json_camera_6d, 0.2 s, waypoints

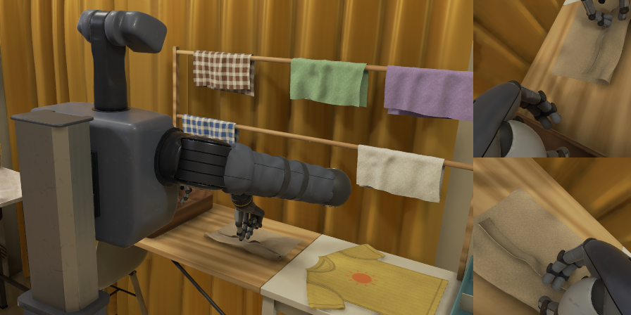R 21 245 1447, -9 98 18, 48 -12 87, 14, tips 16 35 123, 23 63 124, 7 64 124, -10 41 59, -21 40 54. L -204 142 1557, -3 96 28, -96 5 -28, 30, tips 15 -25 124, 24 -69 125, 6 -69 125, -10 -40 66, -21 -39 60. Base. Camera 680, 4 -96 -28
{"right": {"position": [0.021, 0.245, 1.447], "rotation": [-0.874, -0.160, 0.458, 0.477, -0.116, 0.871], "gripper": 0.014, "thumb": [0.016, 0.035, 0.123], "index": [0.023, 0.063, 0.124], "middle": [0.007, 0.064, 0.124], "ring": [-0.010, 0.041, 0.059], "little": [-0.021, 0.040, 0.054]}, "left": {"position": [-0.204, 0.142, 1.557], "rotation": [0.287, 0.276, -0.917, -0.957, 0.048, -0.285], "gripper": 0.030, "thumb": [0.015, -0.025, 0.124], "index": [0.024, -0.069, 0.125], "middle": [0.006, -0.069, 0.125], "ring": [-0.010, -0.040, 0.066], "little": [-0.021, -0.039, 0.060]}, "base": [0.000, 0.000, 0.000]}

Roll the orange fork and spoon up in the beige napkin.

{"right": {"position": [0.017, 0.239, 1.440], "rotation": [-0.872, -0.162, 0.461, 0.472, -0.035, 0.881], "gripper": 0.014, "thumb": [0.015, 0.034, 0.124], "index": [0.024, 0.062, 0.125], "middle": [0.007, 0.062, 0.125], "ring": [-0.010, 0.040, 0.066], "little": [-0.021, 0.039, 0.060]}, "left": {"position": [-0.204, 0.142, 1.557], "rotation": [0.288, 0.277, -0.917, -0.957, 0.047, -0.287], "gripper": 0.029, "thumb": [0.015, -0.025, 0.124], "index": [0.024, -0.069, 0.125], "middle": [0.006, -0.069, 0.125], "ring": [-0.010, -0.040, 0.066], "little": [-0.021, -0.039, 0.059]}, "base": [0.000, 0.000, 0.000]}
